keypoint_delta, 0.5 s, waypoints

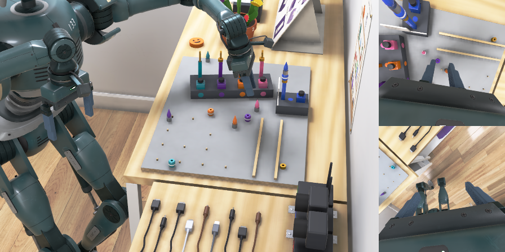R -288 878 1211, 0 100 0, -60 0 -80, 110. L 175 1028 1587, 28 96 -6, -23 1 -97, 31. Base. Camera 1967, 0 59 81, 100 1 0

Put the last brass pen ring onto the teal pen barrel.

R500500500 L552572323528488493528489493 B500500500
